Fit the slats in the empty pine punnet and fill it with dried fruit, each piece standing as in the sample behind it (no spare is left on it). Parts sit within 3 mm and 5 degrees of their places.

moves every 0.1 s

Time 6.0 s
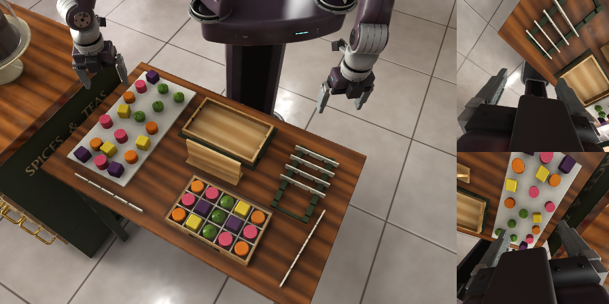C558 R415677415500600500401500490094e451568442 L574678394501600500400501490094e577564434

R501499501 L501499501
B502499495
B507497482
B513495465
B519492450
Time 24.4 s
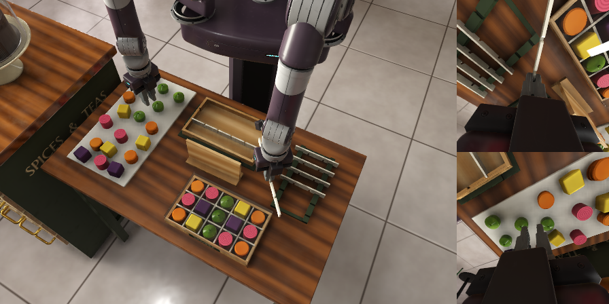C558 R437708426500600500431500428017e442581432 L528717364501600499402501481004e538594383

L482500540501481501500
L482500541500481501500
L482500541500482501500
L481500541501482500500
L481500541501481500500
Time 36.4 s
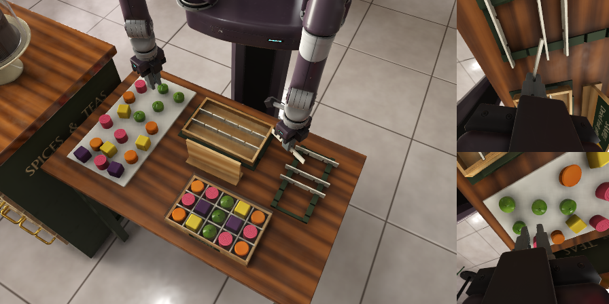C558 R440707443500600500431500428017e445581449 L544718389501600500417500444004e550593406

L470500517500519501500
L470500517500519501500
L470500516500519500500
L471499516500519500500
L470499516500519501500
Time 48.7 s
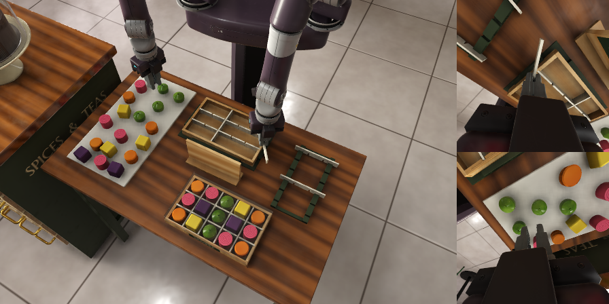C558 R440708443500600500431500428017e445581449 L527719393500600500401500490004e536595411

L477499517500518501500
L477500517500519500500
L478500517501519500500
L478499517501518500500
L479499517501518501500
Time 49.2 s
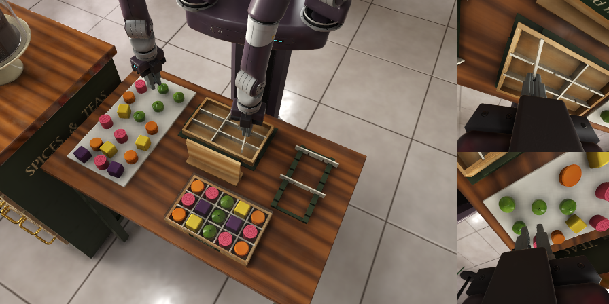C558 R440708443500600500431500428017e445581449 L513719403501600500404501528004e526595418

L481500516502516500500
L484502514504514499500
L490505509503509499500
L495506505501505500500
L498504502
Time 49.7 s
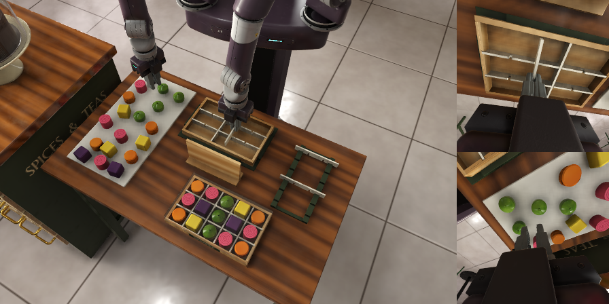C558 R439708443500600500431500428017e445581449 L506721409502600503413500549004e521598421

hold
hold
hold
L501500501
L501501501
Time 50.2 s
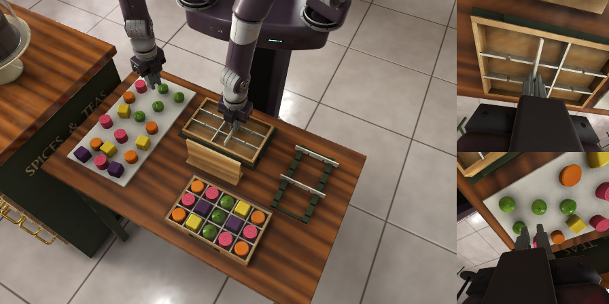C558 R440708443500600500431500428017e444581449 L506722409502600503413500549004e520598421

L502502501
L502503501
L501504501
L501504501500501499500
L501503500
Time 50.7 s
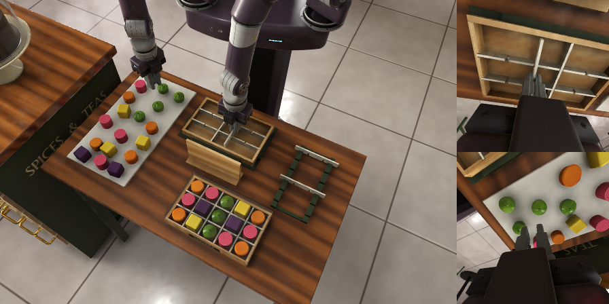C558 R440708443500600500431500428017e444581449 L506724409503600504413501550004e520600420

L500501499
L500500499499500501500
L501502500498500502500
L501503500497500502500
L501504501
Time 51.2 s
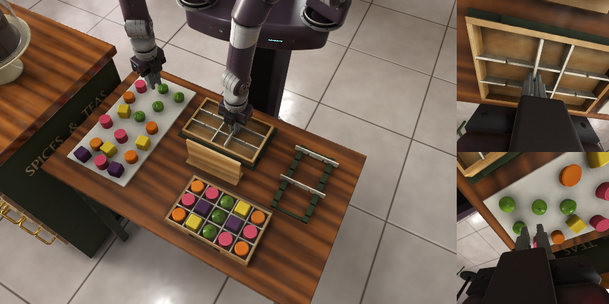C558 R440708443500600500431500428017e444581449 L506725408501600501413501550004e519601420

L501505501498500501500
L501505501
L501505501
L501505501
L501505501
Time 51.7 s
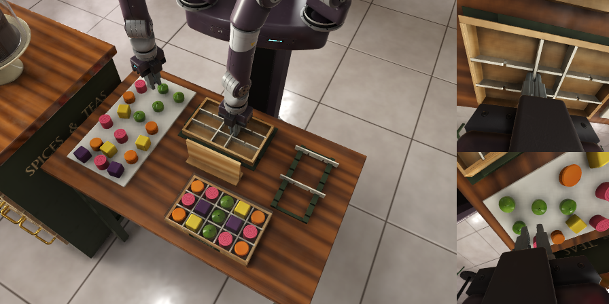C558 R440708443500600500431500428017e444581449 L505728409500600499413501550004e518604420

hold
hold
R496496502 L502500501499500500515
R489493504 L502499501499500500513
R478493506 L501492501500500501500
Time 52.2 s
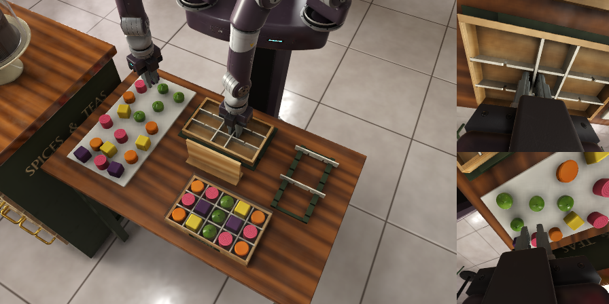C558 R437706443500600500431500428017e442580449 L506729409501600499413501550017e518604421

R468496508 L500483500501499501500
R468500508 L503477499501498500500
R472502506501500501500 L506476499501496500500
R482503504 L513483497500492500500
R491504503 L521491494500487500500
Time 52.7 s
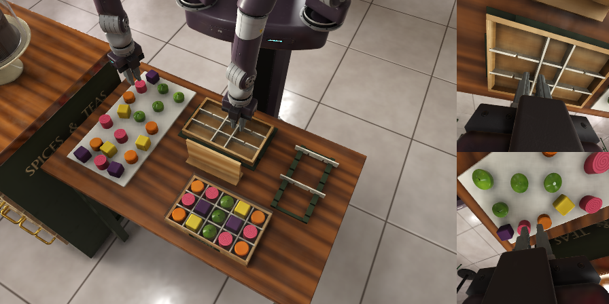C558 R422707446501600500431501428017e429580451 L509719408500600500409500541017e523595421

R496502501 L525497492500484500500e516497493
L527499492500482500504e517499493
L527499492500481500500
L527499492500482500500
L527500491500482499500
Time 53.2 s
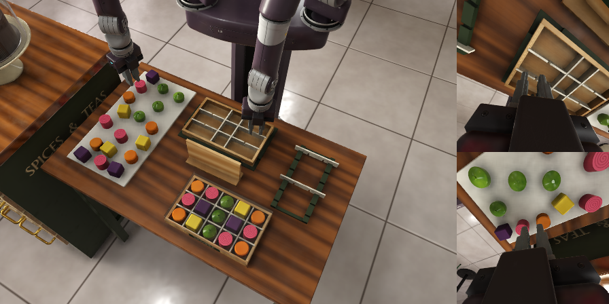C558 R421708446500600500431500428017e428581451 L523718403499600500400499509021e532593416

L527500492500481499500
L527499492500482500500
L528499492500482500500
L528500492500482500500
L528500491500481500500
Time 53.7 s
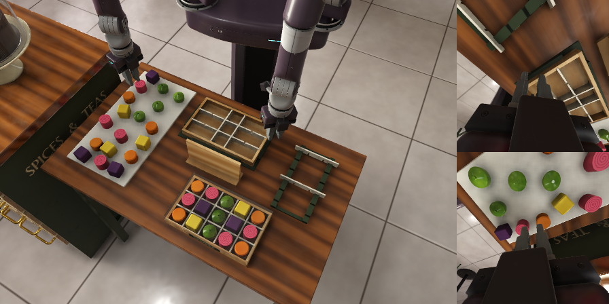C558 R421707446500600500431500428017e428581451 L537718398499600500403499474021e542593411

L528500491499482499500
L527500492499482499500
L527500492500482500500
L527499491500482500500
L527499492500482500500e521501495
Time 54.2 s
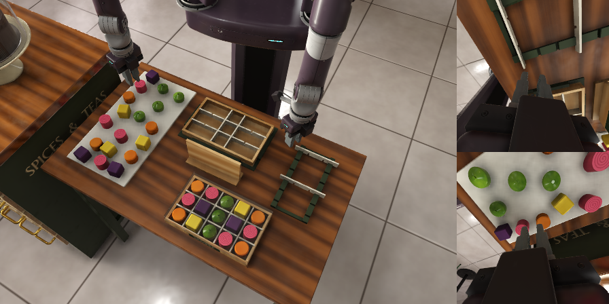C558 R421707446500600500431500428017e428581451 L551718393499600500418500443021e553592406

L527500493500482500500e521501495
L527500492500482499500e520501495
L527500492500482499500
L526500492500483500500
L524501492499484500500
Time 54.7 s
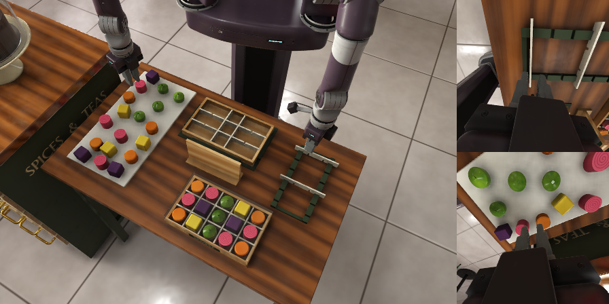C558 R421707446500600501431500428017e428581451 L565718388499600500441500419021e564593404

L520506494499487499500
L514511496500491499500
L507512498500495500500
L503511500
L501507501
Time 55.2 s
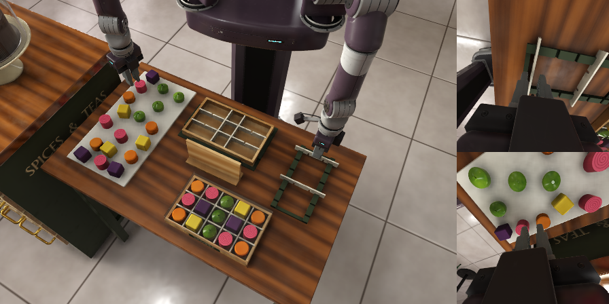C558 R421707446500600501431500428017e428581451 L570724387500600500451500413021e569598401

hold
hold
hold
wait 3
R502499500
hold
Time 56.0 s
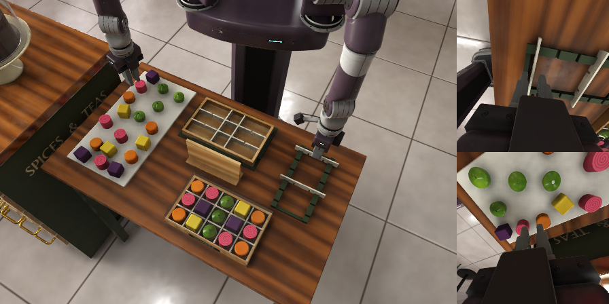C558 R422707446500600501431500428017e428581451 L569724387500600500451500413021e569599400

hold
hold
L500507501
Re499500500 L500513502e499514499
L501514501
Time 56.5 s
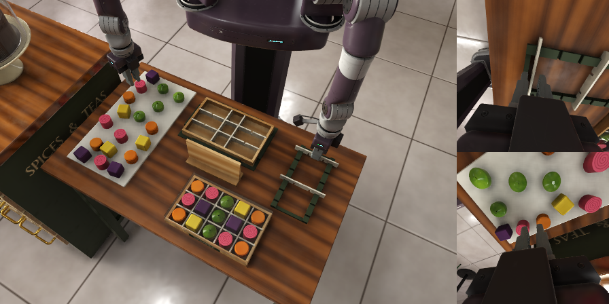C558 R422707446500600500431500428017e428581451 L569727387500600500451500413021e569602400

L501510501
L500505501
L500501501
hold
L501499501500500500480
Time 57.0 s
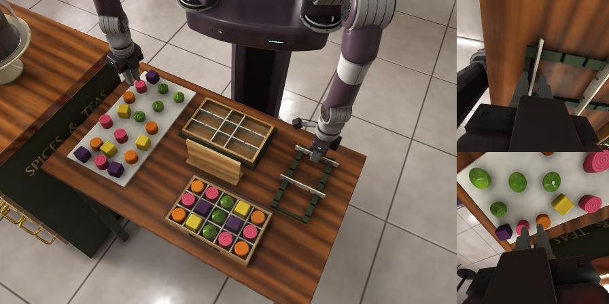C558 R422707446500600501431500428017e428581451 L569730387500600500451500413021e569605399

hold
hold
hold
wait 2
L500491501e499493506
L499482501
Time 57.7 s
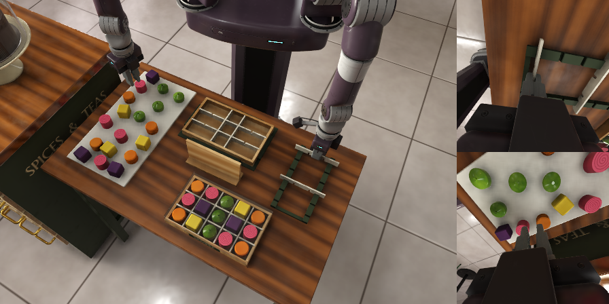C558 R422707446500600501431500428017e428581451 L569728387500600500451500413004e569603400

L494475503500503500500
L487475506500507500500
L477483510500512500500
L470492512500516500500
L466498514501518500500
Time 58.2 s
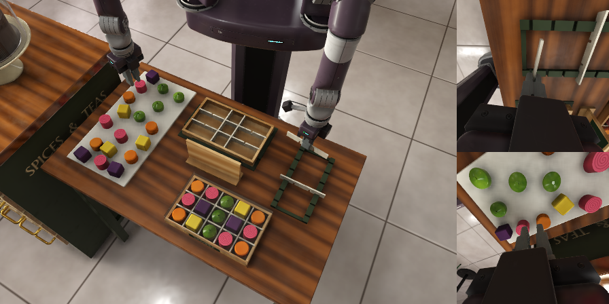C558 R422707446500600501431500428017e428581451 L559719391500600499435500424004e562594406

L464499515501519500500
L464500515500519501500
L464500515500519501500
L464500515500519501500
L464500514500519500500
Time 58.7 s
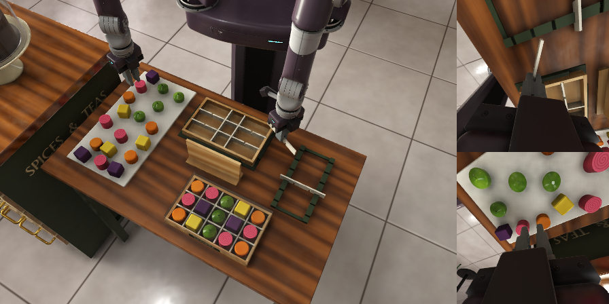C558 R422707446500600501431500428017e428581451 L539719399500600500413500452004e546593410

L465500514500519500500
L465500515500518501500
L464500515500519501500
L464500515501519501500
L464499515501519501500
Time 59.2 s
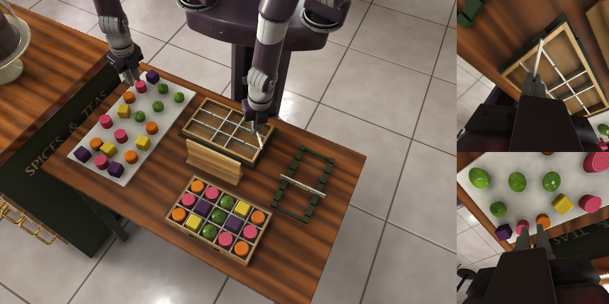C558 R422707446500600501431500428017e428581451 L520719406500600500401500484004e532594418

L464499515500518501500
L464500515500518501500
L464500515500519501500
L465500515501519500500
L465499515501519501500
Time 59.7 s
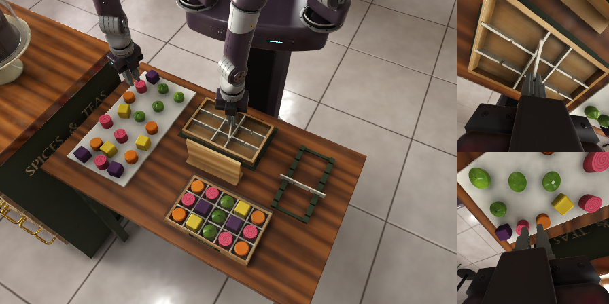C558 R422707446500600501431500428017e428581451 L503719413501600500401501515004e520596426

L465499515500519501500
L466500514500518501500
L471501513503516499500
L475502511505513498500
L483505508504509499500
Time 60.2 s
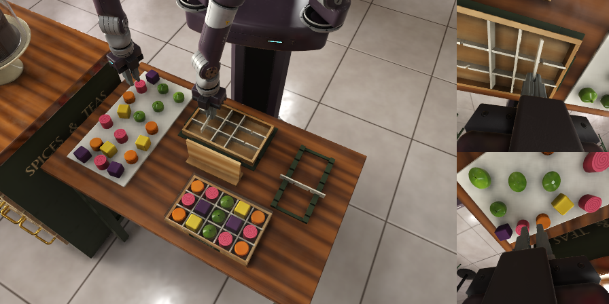C558 R422707446500600501431500428017e429581451 L485720420503600503411501546004e511600432

L491507505501505501500
L497504502500503501500
hold
L501499501
hold
hold
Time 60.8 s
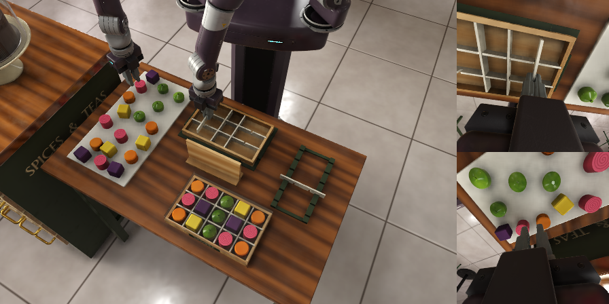C558 R422707446500600501431500428017e429581451 L484722421503600504413501549004e510602432

L501501500
L501502500499500500500
L501502500
L501503501
L501504501
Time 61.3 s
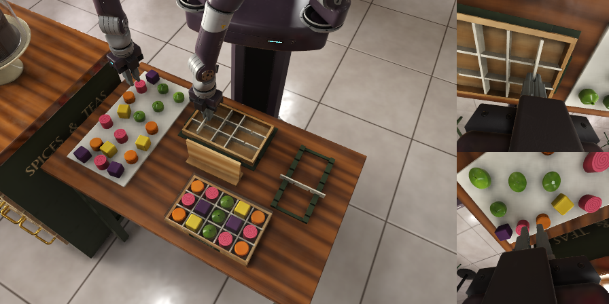C558 R422707446500600501431500428017e429581451 L484723421503600503413501549004e509603432

L501503500
L501502499
hold
L500501500499500501500
L500502500498500501500
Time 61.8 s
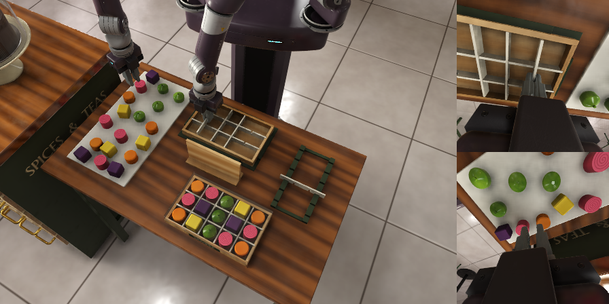C558 R422707446500600501431500428017e429581451 L484725420502600502413501549004e509605432

L501504501497500501500
L501505501498500502500
L501505501499500501500
L502504500499500501500
L501505500
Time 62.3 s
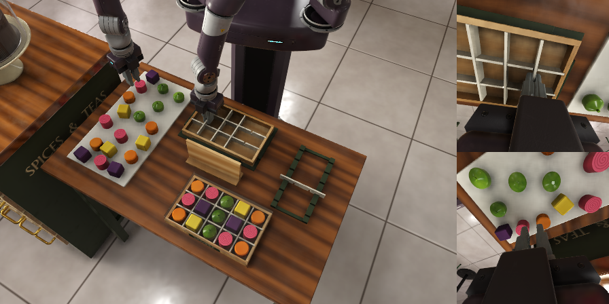C558 R422707446500600501431500428017e428581451 L484727420501600500413501549004e508606433

L501506501
L501504501
hold
hold
L501499501500500500500
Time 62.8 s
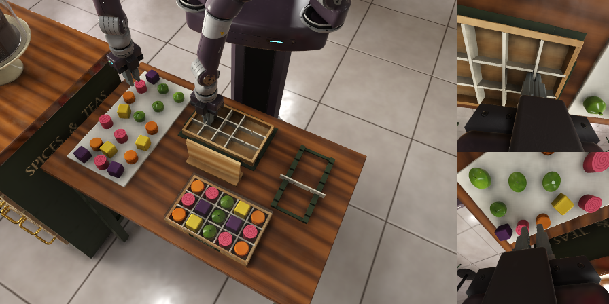C558 R422707446500600500431500428017e428581451 L483729420501600500413501549004e508608432

hold
hold
hold
L501499500500500500514
L501499500500500500513
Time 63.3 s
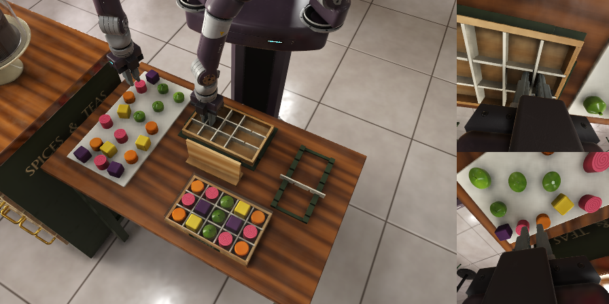C558 R422707446500600501431500428017e429581451 L484729420501600500413501549018e508608432

hold
L501493501
L501484501500500501500
L502475500500499501500
L505470498500497500500
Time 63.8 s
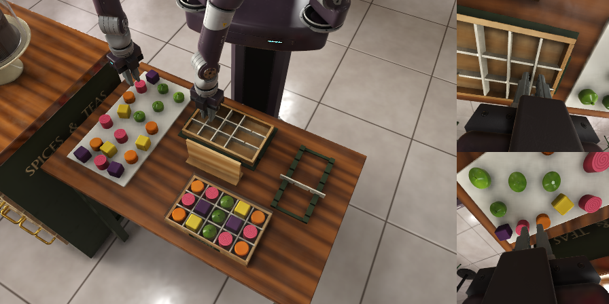C558 R422707446500600501431500428017e428581451 L484721420500600500413500549017e510602433

L512477491500493500500
L520488485500488500500
L526496480500484500500
L530498477500482499504
L531499475500481499500
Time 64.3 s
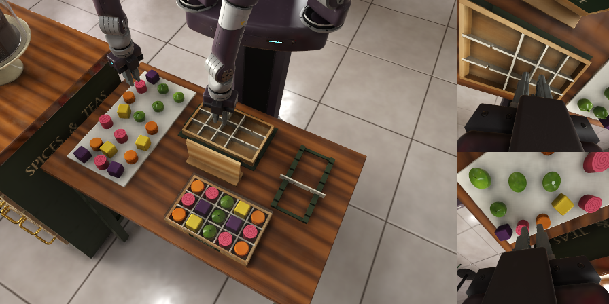C558 R422707446500600500431500428017e428581451 L496716410500600500403500524021e517595427

L532500475500481500500
L532500476500481500500
L531499476500481499500
L531499476499481499500
L531499475499481500500
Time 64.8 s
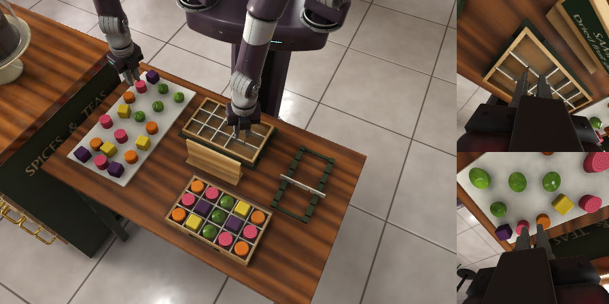C558 R422707446500600500431500428017e428581451 L512716397500600500401500489021e528594417

L532499475500481500500
L532499475500481499500
L531500475499482499500
L531500475499481499500
L532500475499481499500
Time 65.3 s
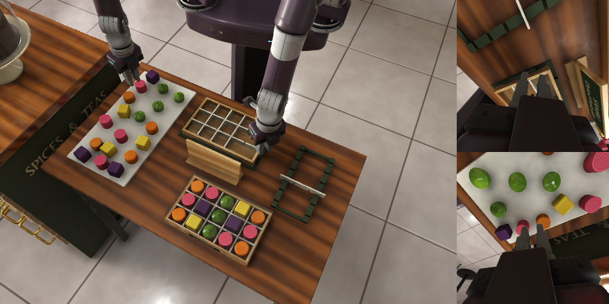C558 R422707446500600500431500428017e428581451 L528716383500600500411500455021e539595408

L532499475499481500500
L532499475500481500500
L531499475500481499500
L531499475499481499500
L531499475499481500500
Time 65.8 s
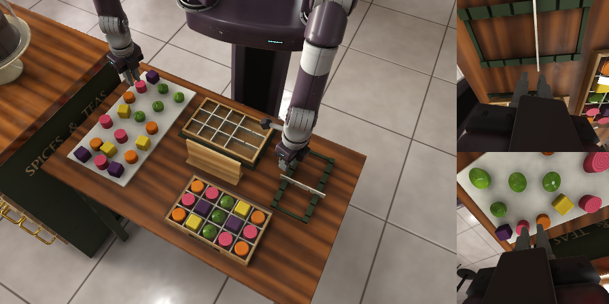C558 R422707446500600500431500428017e428581451 L544716370500600500432500427021e551597401

L530500477500482500500
L527501479500484499500
L520507484499488499500
L513515489499492500500
L507517495500495500500
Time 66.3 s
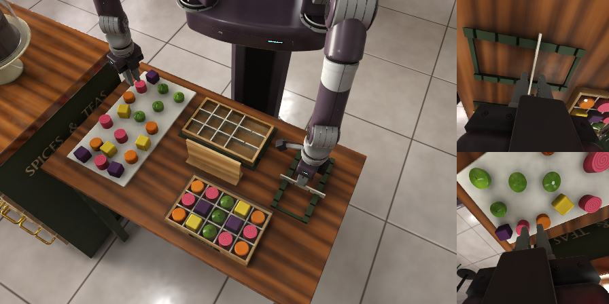C558 R422707446500600500431500428017e428581451 L554720361499600500450500414021e559602395

L503515499
L501509501499500499500
hold
hold
hold
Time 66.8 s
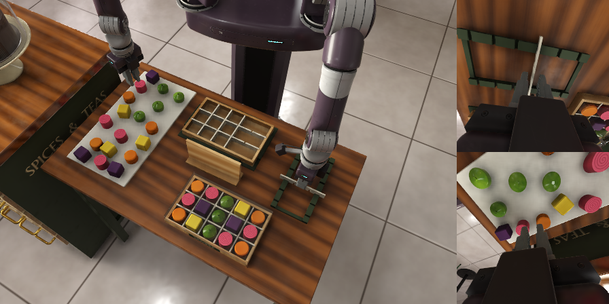C558 R422707446500600500431500428017e428581451 L555724361500600500451500413021e559606394

L501507500
L501514499
L501514500
L501510500
L501506501
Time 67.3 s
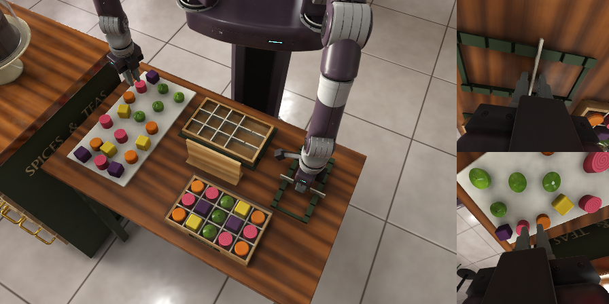C558 R422707446500600501431500428017e428581451 L555730360500600500451500413021e559611392

hold
hold
L500499501500500500480
hold
L501499500
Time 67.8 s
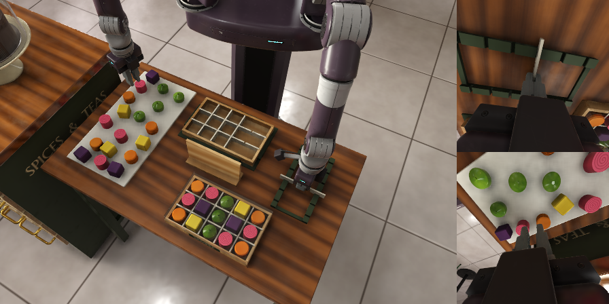C558 R422707446500600501431500428017e428581451 L555730360500600500451500413004e559611392

hold
hold
hold
L500490501
L500481501
L499476503500502501500
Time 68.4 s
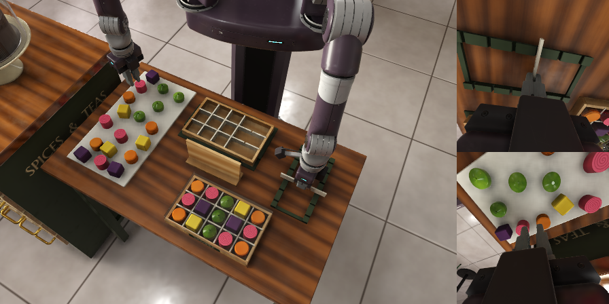C558 R422707446500600501431500428017e428581451 L555728360500600500451500413004e559608393

L497477505500504500500
L493483509500509500500
L488491514501514500500
L485496517501517500500
L484498518500519500500
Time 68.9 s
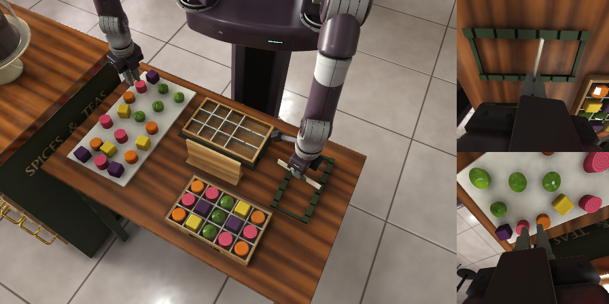C558 R422707446500600501431500428017e428581451 L550719366500600500435500424004e556600397

L484500519500519500500
L484500518500519500500
L485500518500519500500
L485499519500519501500
L484499519501519501500
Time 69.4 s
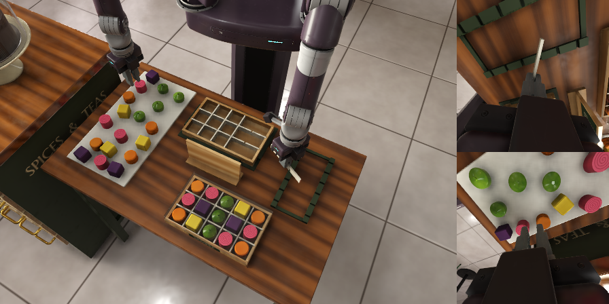C558 R422707446500600501431500428017e428581451 L541719376500600499412500452004e549598402

L484499518501519500500
L484500518500518500500
L484500518500518500500
L484499518500519500500
L485499519500519501500
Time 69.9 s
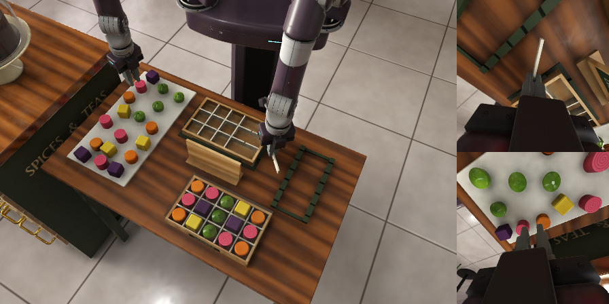C558 R422707446500600501431500428017e428581451 L532719385501600499401501486004e542596406

L485499518500519501500
L485500518501519500500
L484500519501519500500
L484500519500519500500
L484499518500518500500
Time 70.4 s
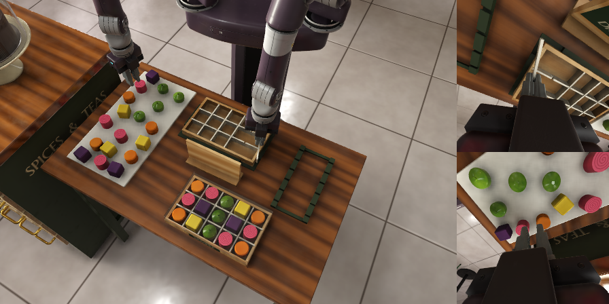C558 R422707446500600501431500428017e428581451 L524719395501600500402501522004e534595412

L485499518501518500500
L487501516503516500500
L490503514504513499500
L493505510503509499500
L497506506501505500500
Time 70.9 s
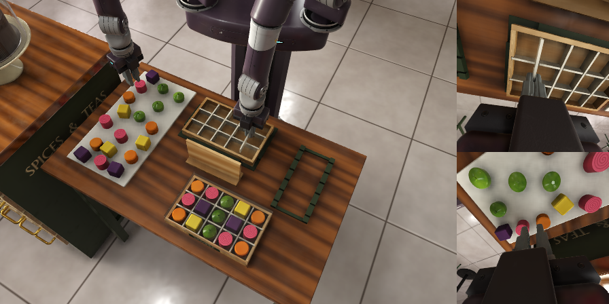C558 R422707446500600501431500428017e428581451 L517721402503600503412501547004e528597415

L499503502500502500500
L501501501500501500500
hold
hold
hold
L501500501
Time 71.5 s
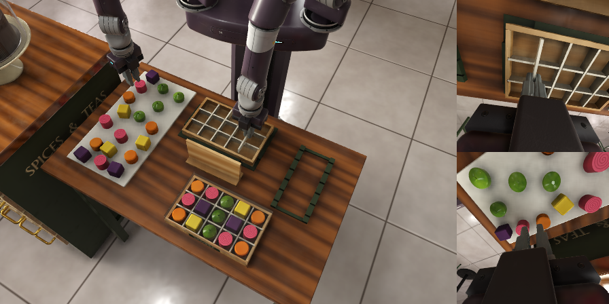C558 R422707446500600501431500428017e428581451 L517722403503600504413501549004e528598415

L501502502499500500500
L502503502
L502503501
L501503500
L500503500
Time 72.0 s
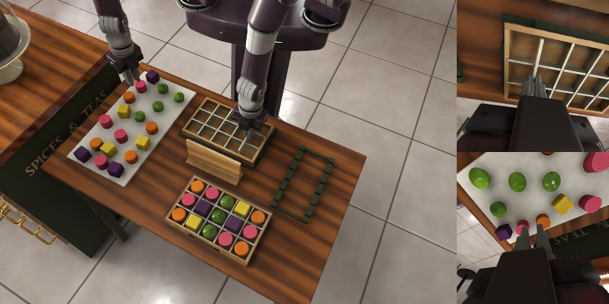C558 R422707446500600501431500428017e428581451 L517724403503600503413501549004e527599415

L500502500
L501501499
L501501499499500501500
L501503500498500502500
L501504501498500502500
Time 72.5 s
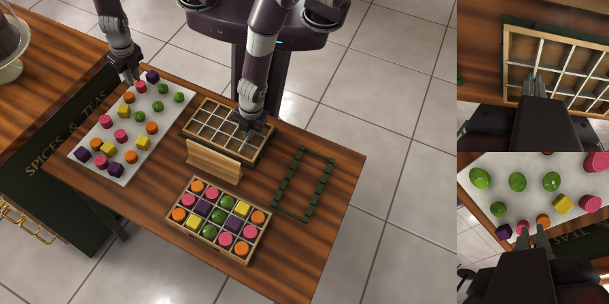C558 R422707446500600500431500428017e428581451 L517725403502600502413501549004e527601415

L501504501498500501500
L501505501
L501505501499500500500
L501505501
L501505501
